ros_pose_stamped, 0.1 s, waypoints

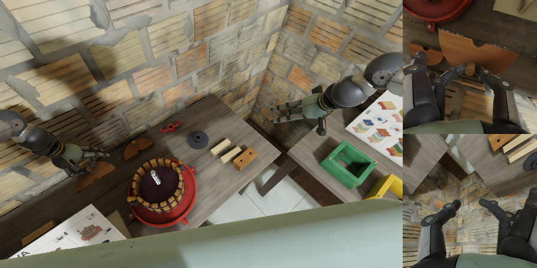R 503 -434 329, 42 -4 -91, 8 100 0, 34, tips 0 -27 145, 23 103 129, 0 25 146, -23 98 133. L 479 395 171, -2 -19 -98, -64 75 -14, 13, tips 0 17 144, 23 -84 142, 0 -14 146, -23 -79 145. Base. Camera 124 -10 872, 54 -8 -84, -15 -99 0
right_pose: {position: {x: 0.5028, y: -0.4344, z: 0.3293}, orientation: {x: 0.039, y: 0.976, z: -0.010, w: 0.214}}
right_gripper: {position: 0.0344}
right_thumb: {thumb_x: 0.0000, thumb_y: -0.0269, thumb_z: 0.1449}
right_index: {index_x: 0.0230, index_y: 0.1027, index_z: 0.1290}
right_middle: {middle_x: 0.0000, middle_y: 0.0252, middle_z: 0.1464}
right_ring: {ring_x: -0.0230, ring_y: 0.0979, ring_z: 0.1333}
left_pose: {position: {x: 0.4790, y: 0.3945, z: 0.1711}, orientation: {x: 0.341, y: -0.935, z: 0.087, w: 0.041}}
left_gripper: {position: 0.0129}
left_thumb: {thumb_x: 0.0000, thumb_y: 0.0170, thumb_z: 0.1443}
left_index: {index_x: 0.0230, index_y: -0.0844, index_z: 0.1425}
left_middle: {middle_x: 0.0000, middle_y: -0.0136, middle_z: 0.1457}
left_ring: {ring_x: -0.0230, ring_y: -0.0791, ring_z: 0.1448}
base: {forward: 0.0000, left: 0.0000, turn_left: 0.000}

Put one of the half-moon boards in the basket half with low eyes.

right_pose: {position: {x: 0.5025, y: -0.4345, z: 0.3296}, orientation: {x: 0.039, y: 0.976, z: -0.009, w: 0.214}}
right_gripper: {position: 0.0348}
right_thumb: {thumb_x: 0.0000, thumb_y: -0.0268, thumb_z: 0.1450}
right_index: {index_x: 0.0230, index_y: 0.1026, index_z: 0.1291}
right_middle: {middle_x: 0.0000, middle_y: 0.0253, middle_z: 0.1463}
right_ring: {ring_x: -0.0230, ring_y: 0.1025, ring_z: 0.1286}
left_pose: {position: {x: 0.4800, y: 0.3026, z: 0.2212}, orientation: {x: 0.339, y: -0.936, z: 0.089, w: 0.041}}
left_gripper: {position: 0.0000}
left_thumb: {thumb_x: 0.0000, thumb_y: -0.0066, thumb_z: 0.1323}
left_index: {index_x: 0.0230, index_y: -0.0820, index_z: 0.1436}
left_middle: {middle_x: 0.0000, middle_y: 0.0213, middle_z: 0.1250}
left_ring: {ring_x: -0.0230, ring_y: -0.0786, ring_z: 0.1450}
base: {forward: -0.0004, left: 0.0003, turn_left: 0.000}
